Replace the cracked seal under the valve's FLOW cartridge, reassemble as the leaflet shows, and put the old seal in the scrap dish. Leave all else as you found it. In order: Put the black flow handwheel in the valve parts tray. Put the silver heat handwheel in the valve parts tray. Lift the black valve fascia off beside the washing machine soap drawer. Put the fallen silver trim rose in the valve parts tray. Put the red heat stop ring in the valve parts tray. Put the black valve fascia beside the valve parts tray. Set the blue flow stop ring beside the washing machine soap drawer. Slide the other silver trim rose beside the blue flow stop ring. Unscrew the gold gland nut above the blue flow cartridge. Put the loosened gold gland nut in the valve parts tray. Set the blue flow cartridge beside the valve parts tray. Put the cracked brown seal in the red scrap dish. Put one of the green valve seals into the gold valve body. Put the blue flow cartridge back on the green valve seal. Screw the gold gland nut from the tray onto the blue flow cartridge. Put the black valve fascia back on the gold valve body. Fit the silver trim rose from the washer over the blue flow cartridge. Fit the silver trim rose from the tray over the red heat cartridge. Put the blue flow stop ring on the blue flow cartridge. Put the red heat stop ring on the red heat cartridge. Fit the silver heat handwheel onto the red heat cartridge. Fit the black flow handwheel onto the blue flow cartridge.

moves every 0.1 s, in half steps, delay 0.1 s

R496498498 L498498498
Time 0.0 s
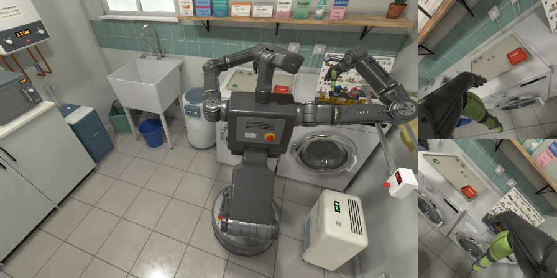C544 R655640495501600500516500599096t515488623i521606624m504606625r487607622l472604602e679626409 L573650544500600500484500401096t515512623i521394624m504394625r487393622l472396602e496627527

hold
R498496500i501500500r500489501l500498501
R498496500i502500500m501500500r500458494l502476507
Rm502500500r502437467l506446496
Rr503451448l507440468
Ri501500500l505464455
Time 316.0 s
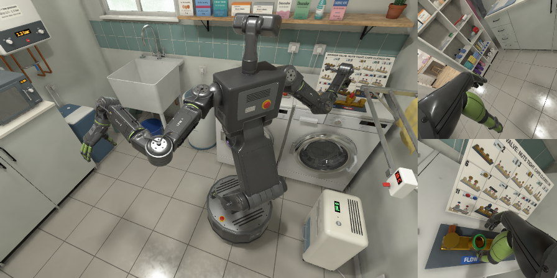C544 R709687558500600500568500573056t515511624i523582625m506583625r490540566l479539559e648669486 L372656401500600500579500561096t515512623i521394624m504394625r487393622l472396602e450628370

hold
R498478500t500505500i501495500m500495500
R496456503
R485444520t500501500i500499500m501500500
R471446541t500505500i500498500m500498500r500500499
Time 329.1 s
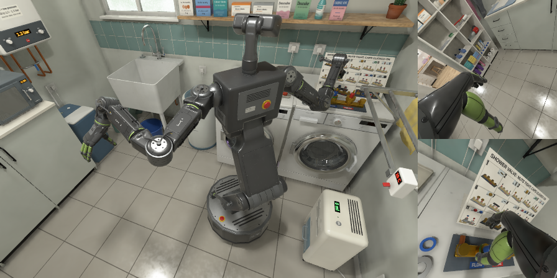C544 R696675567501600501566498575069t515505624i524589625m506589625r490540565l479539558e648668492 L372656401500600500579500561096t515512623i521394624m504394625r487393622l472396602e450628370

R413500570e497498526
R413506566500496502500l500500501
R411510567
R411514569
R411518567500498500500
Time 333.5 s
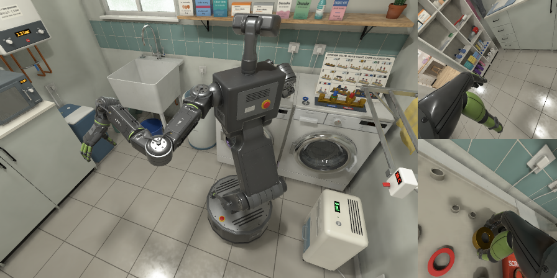C544 R612708631500600500560500580049t515513625i524577626m506577626r490540566l479539559e614671538 L371656401500600500579500561096t515512623i521394624m504394625r487393622l472396602e450628370

Rt502534493i499493498m500493497l501500497
Rt503530494i499489498m500490497r500500497l501501497
R502498500t503529493i498484497m500485496r500500497
R502486500i498483497m500484496r500500497l500500498
R504470500r500500497l500500498
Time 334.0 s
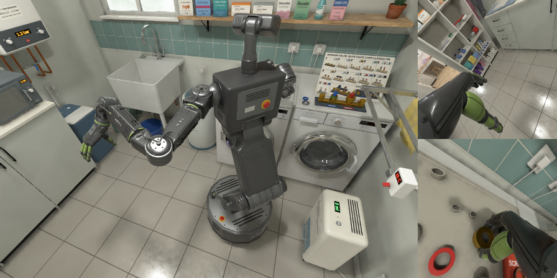C544 R611708631500600500560500580046t515516624i524578625m506577625r490540562l479540555e614671538 L371656401500600500579500561096t515512623i521394624m504394625r487393622l472396602e450628370

R511450495
R520438486r500501497l500501498
R540434471e546484488
R560440455500502500500e562484473
R573452445m500486496r500501499l500501499
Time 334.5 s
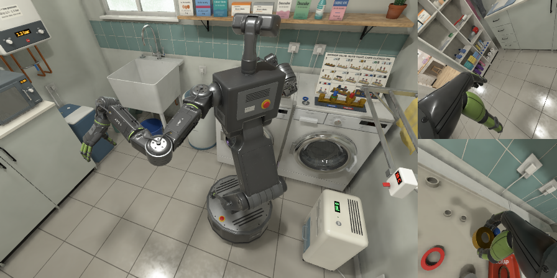C544 R616695628500600500560500580046t516516624i524577625m506577625r490541558l479540552e620668537 L371656402500600500579500561096t515512623i521394624m504394625r487393622l472396602e450628370

R580464442498502500500
R582470440
R582470440500502502500r499501499
R580472440500504502500
R580472440498504500500
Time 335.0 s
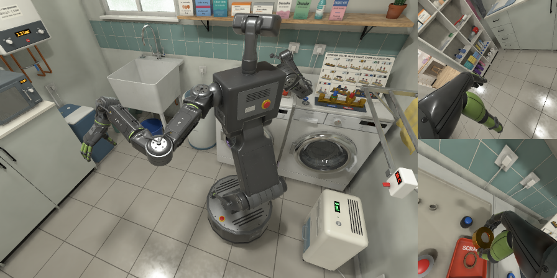C544 R637685612500600501562500579046t516516624i524578625m506577625r490542557l478541551e637665523 L372656401500600500579500561096t515512623i521394624m504394625r487393622l472396602e450628370

R580472442
R582470442498502500500
R580472442498504500500
R578472441
R580472440
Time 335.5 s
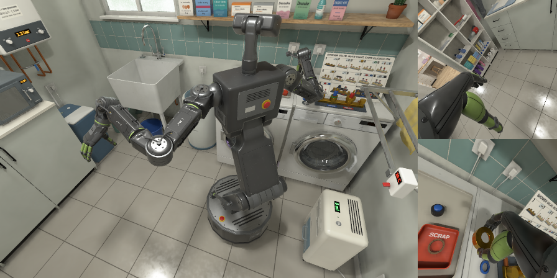C544 R658677596500600500563500577046t516516624i524578625m506577625r490542556l478542551e646665509 L372656401500600500579500561096t515512623i521394624m504394625r487393622l472396602e450628370

R580474440500502500500
R578480441498504500500
R580484442498504498500
R580488440
R580494440498502500500
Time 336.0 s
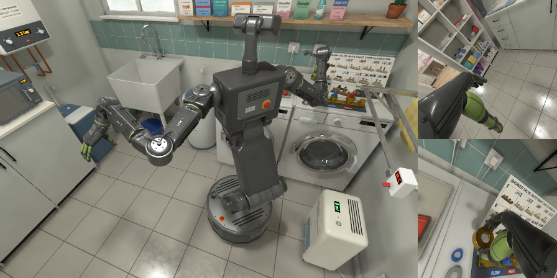C544 R681670579500600500565500576046t516516624i524578625m506577625r490542556l478542551e648666500 L372656401500600500579500561096t515512623i521394624m504394625r487393622l472396602e450628370

R580498440498504500500
R580500440
R576504443
R567510448500502498500
R542518467
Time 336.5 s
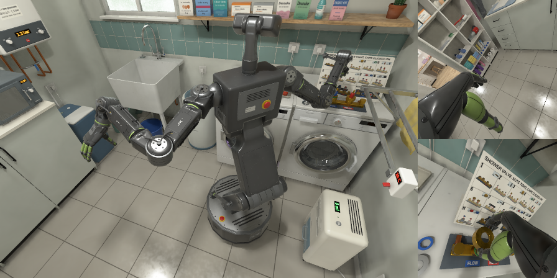C544 R703670562499600500566500575046t516516624i524578625m506577625r490542556l478542551e650665494 L372656401500600500579500561096t515512623i521394624m504394625r487393622l472396602e450628370

R520524486
R506516497
hold
hold
hold
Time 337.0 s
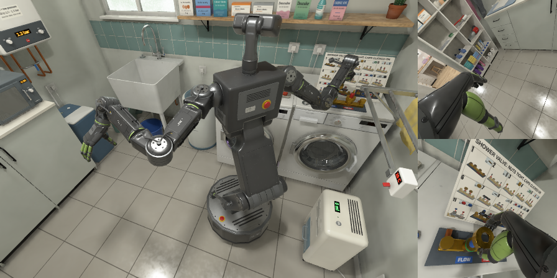C544 R710675557500600500567500575046t516516624i524578625m506577625r490542556l478542551e650666492 L372656401500600500579500561096t515512623i521394624m504394625r487393622l472396602e450628370

hold
R498498502
R496498501
R494498503
hold
hold
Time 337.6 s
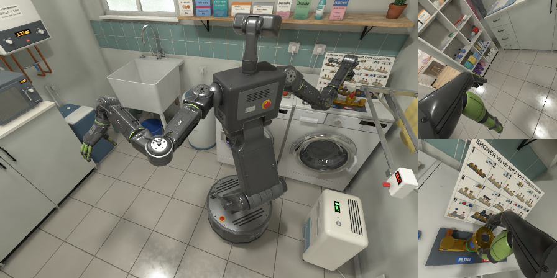C544 R709675558500600500567499575046t516516624i524578625m506577625r490542556l478542551e650666492 L372656401500600500579500561096t515512623i521394624m504394625r487393622l472396602e450628370

hold
R498510500
R500524498502500500500
R500534498
R498536500
R496534501
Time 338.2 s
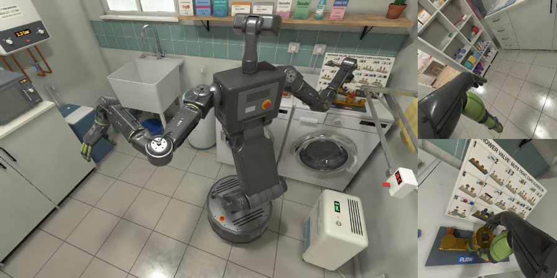C544 R709679557500600501567499574046t516516624i524578625m506577625r490542556l478542551e648669491 L372656401500600500579500561096t515512623i521394624m504394625r487393622l472396602e450628370

R496526501
R498512502
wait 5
R500496502
hold
hold
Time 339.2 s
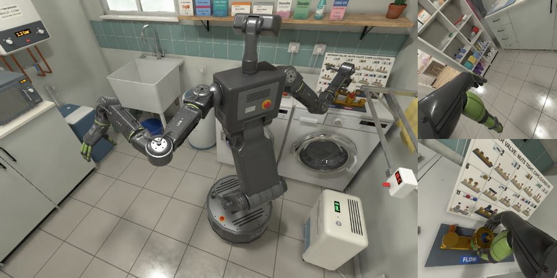C544 R709685557500600501567499574046t516516624i524578625m506577625r490542556l478542551e646671490 L372656401500600500579500561096t515512623i521394624m504394625r487393622l472396602e450628370

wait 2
R498500500
R498504500
R498508502
R498508502
R498510502
R498514504
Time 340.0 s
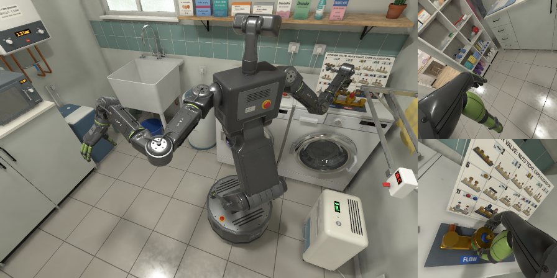C544 R709687557500600502567499574046t515516624i524577625m506576625r490542556l478542551e646672489 L372656401500600500579500561096t515512623i521394624m504394625r487393622l472396602e450628370

R500498504
R500486502
hold
hold
hold
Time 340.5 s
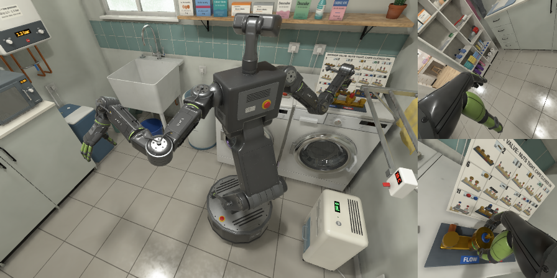C544 R709687557500600501567499574046t515516624i524577625m506576625r490542556l478542551e645672489 L372656401500600500579500561096t515512623i521394624m504394625r487393622l472396602e450628370

hold
R500482502
R500468502
R500460502
R498460502
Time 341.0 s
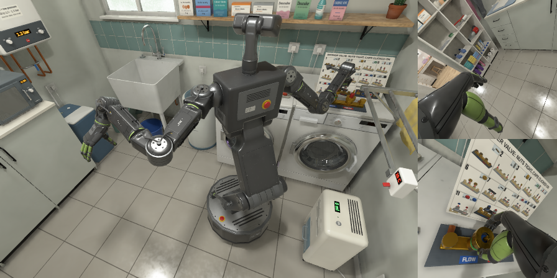C544 R710684557500600501567499574046t515516624i524577625m506576625r490542556l478542551e646671490 L372656401500600500579500561096t515512623i521394624m504394625r487393622l472396602e450628370

R498462502
R498468502
R500480502
R500490502
hold
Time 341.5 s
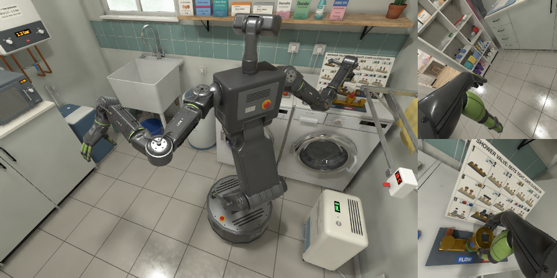C544 R709675557500600501567499575046t515516624i524577625m506576625r490542556l478542551e649667491 L372656401500600500579500561096t515512623i521394624m504394625r487393622l472396602e450628370

hold
R500510500502500500500
R502524500504500500500
R500532500
R500534502
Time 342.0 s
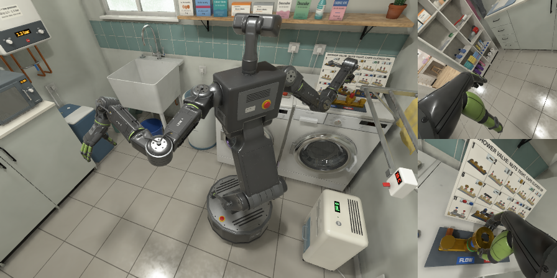C544 R710679557500600503567498574046t515516624i524577625m506576625r490542556l478542551e648669491 L372656401500600500579500561096t515512623i521394624m504394625r487393622l472396602e450628370

R498530502
R498524502
R498514502
hold
hold
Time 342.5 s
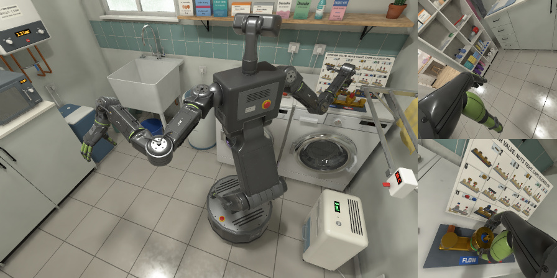C544 R710686557500600503567498574046t515516624i524577625m506576625r490542556l478542551e646672490 L372656401500600500579500561096t515512623i521394624m504394625r487393622l472396602e450628370

hold
R498498502
R498500502
R498504502
R498510502
R498512502
R500498502
hold
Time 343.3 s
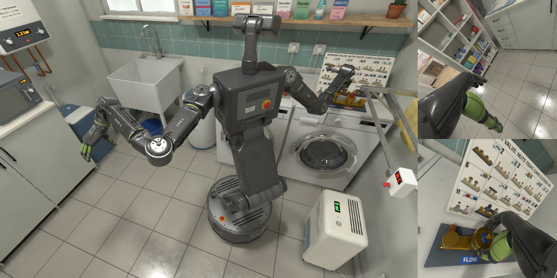C544 R710688557500600503567498574046t515515624i524577625m506576625r490542556l478542551e645672489 L372656401500600500579500561096t515512623i521394624m504394625r487393622l472396602e450628370

hold
hold
hold
hold
R500484502
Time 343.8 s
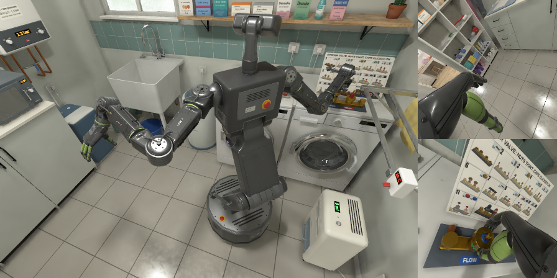C544 R710687557500600503567498574046t515515624i524577625m506576625r490542556l478542551e645672490 L372656401500600500579500561096t515512623i521394624m504394625r487393622l472396602e450628370

R500470502
R500462502
R498464502
R498466502
R498470500
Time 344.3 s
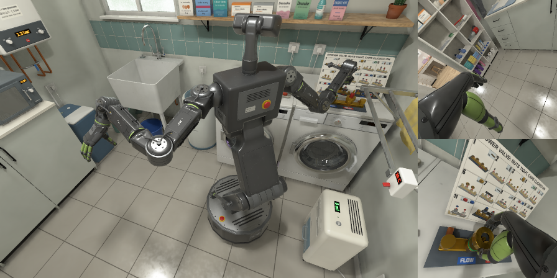C544 R710679557500600503567498574046t515515624i524577625m506576625r490542556l478542551e648669491 L372656401500600500579500561096t515512623i521394624m504394625r487393622l472396602e450628370

R500480500
R500490502
hold
hold
R498510502
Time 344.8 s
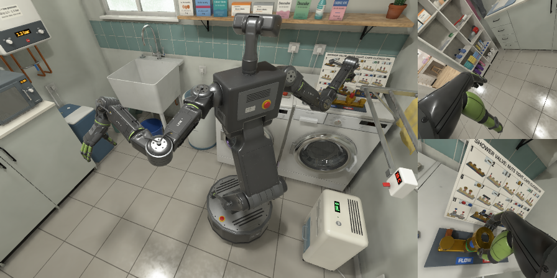C544 R710676557500600503567498574046t515515624i524577625m506576625r490542556l478542551e649668491 L372656401500600500579500561096t515512623i521394624m504394625r487393622l472396602e450628370

R498522502
R498530502
R498532502
R498530500
R498522502
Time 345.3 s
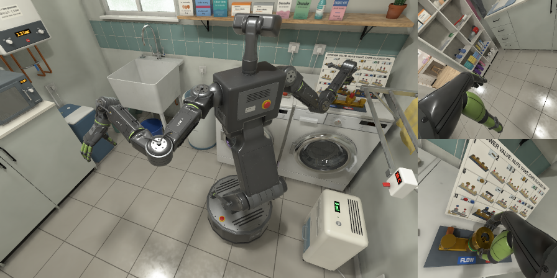C544 R710683557500600503567498574046t515515624i524577625m506576625r490542556l478542551e647670490 L372656401500600500579500561096t515512623i521394624m504394625r487393622l472396602e450628370

hold
R498500502
hold
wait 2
R498500502
R498502502
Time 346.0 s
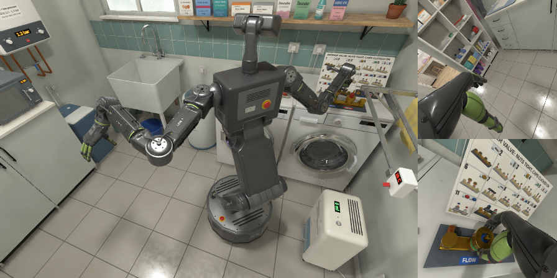C544 R710686557500600503567498574046t515515624i524577625m506576625r490542556l478542551e645672490 L372656401500600500579500561096t515512623i521394624m504394625r487393622l472396602e450628370

R498504500
R500508500
R500510502
R498510502
R498510502
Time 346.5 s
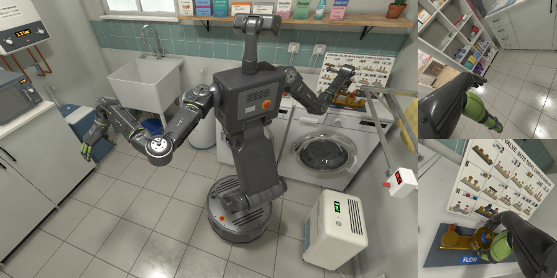C544 R710688557500600503567498574046t515515624i524577625m506576625r490542556l478542551e645673490 L372656401500600500579500561096t515512623i521394624m504394625r487393622l472396602e450628370

R498510502
R498508502
R500508502
R500508502
R498510502
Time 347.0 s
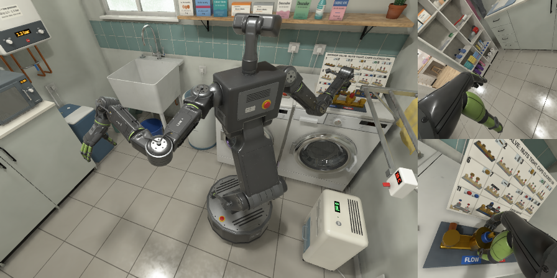C544 R710691557500600503567498574046t515515624i524577625m506576625r490542556l478542551e644674489 L372656401500600500579500561096t515512623i521394624m504394625r487393622l472396602e450628370

R498510502
R500508502
R500510504
R500498502t504530493m500488497r500501499
R500498504
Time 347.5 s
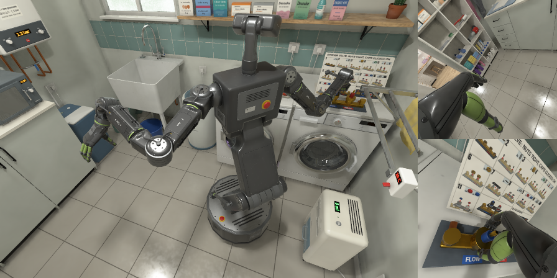C544 R710693556500600503567497574046t515515624i524576625m506575625r490542556l478542551e643674489 L372656401500600500579500561096t515512623i521394624m504394625r487393622l472396602e450628370

hold
hold
hold
hold
R501504508496500500500t503523496i498489498m500491498
R502508512494500499500t501508499i499496499m500497499
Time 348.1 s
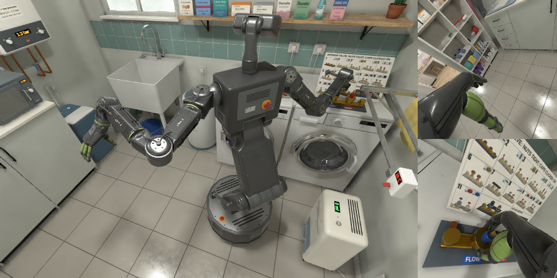C544 R710693556500600503567498574046t515514624i524576625m506575625r490543556l478542551e643674489 L372656401500600500579500561096t515512623i521394624m504394625r487393622l472396602e449628370

R506508517t500499500i500502500m500502500
R507508521t501499500i501505501m500505501
R499504536t501499500i501507501m500507501
R492502549500500500500t502496500i500512500m500513500r500498504l500499502
R501500557t503500501r500499504l501498505
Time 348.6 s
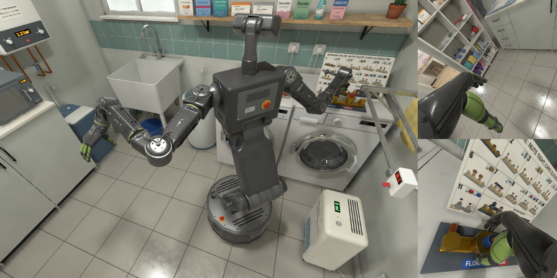C544 R710694562500600500567500575065t514501624i524581626m506580626r490543556l478541551e645672494 L372656401500600500579500561096t515512623i521394624m504394625r487393622l472396602e449628370

R518500553t501503501m501507500r500498507l500499503
R535498539t499506500r500500504l500500502
R548498520t497508500r500501503l500500502
R551500498t494507500r500500502
R545500477t492504500r500500502
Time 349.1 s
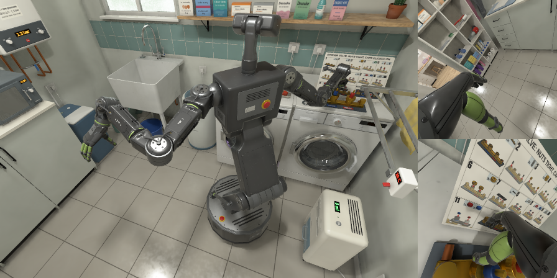C544 R716694572500600500567500574070t521504624i524589625m506589626r490541563l478540556e648665502 L372656401500600500579500561096t515512623i521394624m504394625r487393622l472396602e450628369

R532502458t491500500l500500502
R515502447t492496499r500499501
R491504446t495491499r500499501
R470500454t499489499r500499501l501500501
R453500472t502489500
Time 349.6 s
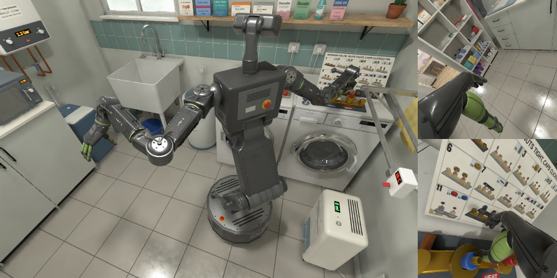C544 R723694562500600501567500574062t510512624i524589625m506589626r490540565l478540559e650665498 L372655401500600500579500561096t515512623i521394624m504394625r487393622l472396602e450628370

R447498491t504491500l501499501
R448498514t506495500
R458498533t507499501
R476498547t506502501
R495498554t506504501
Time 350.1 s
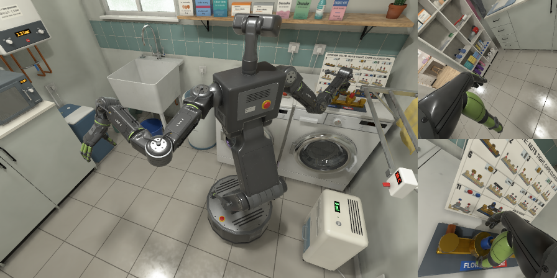C544 R711694560500600500567500574076t511498623i524589625m506589626r490540566l479539560e644673493 L372656401500600500579500561096t515512623i521394624m504394625r487393622l472396602e449628370

R516500550t504507501
R533500540t501509501
R546500520t498508500
R551498498t496506500
R545500475t493503500
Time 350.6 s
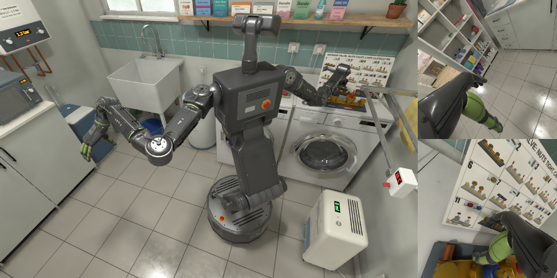C544 R717694572500600500567500574068t522507624i524589625m506589626r490540566l479539560e649664503 L372656401500600500579500561096t515512623i521394624m504394625r487393622l472396602e450628369

R533502460t492499500
R512502449t491495500
R491502446t494492499
R470502454t497489499
R454500468t501488499
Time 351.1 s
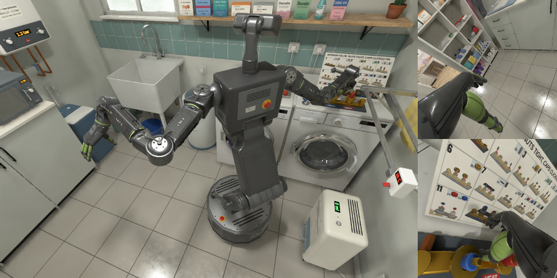C544 R723694562500600501567500574061t510513624i523589625m506589626r490540566l479539560e650665498 L372655401500600500579500561096t515512623i521394624m504394625r487393622l472396602e450628370

R445498491t504490500
R446498513t506494500
R458498533t508498501
R474500545t507502501
R495500554t507504501
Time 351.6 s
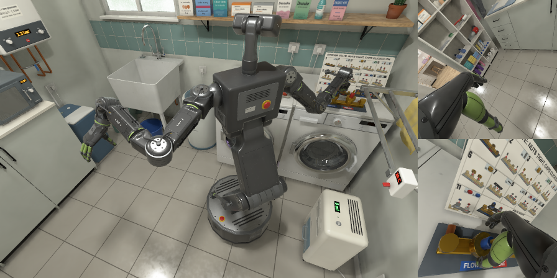C544 R711694560500600500567500574077t511497623i523589625m506589626r490540566l479539560e644673493 L372656401500600500579500561096t515512623i521394624m504394625r487393622l472396602e449628370

R516500550t504507501
R534498536t501507500
R546498520t498507500
R547500498t496505500
R543500477t493502500
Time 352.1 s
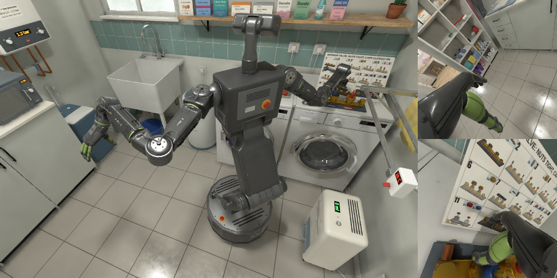C544 R716694572500600500567500574070t522504624i523589625m506589626r490540566l479539560e648666503 L372656401500600500579500561096t515512623i521394624m504394625r487393622l472396602e450628370

R532502458t491499500
R515502447t491495500
R491502446t493491500
R470502452t497489500
R453502470t501488499
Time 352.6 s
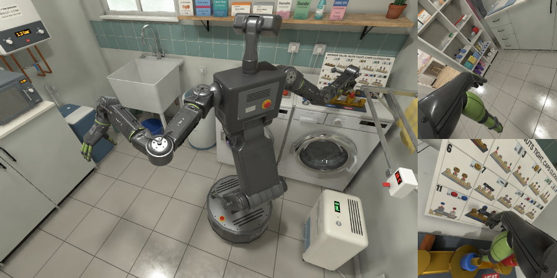C544 R723694562500600500567500574062t511512624i523589625m506589626r490540566l479539560e650665499 L372655401500600500579500561096t515512623i521394624m504394625r487393622l472396602e450628370

R445500491t503491499
R446498513t506494500
R456498533t508498501
R476498545t506502501
R496498552t505505501
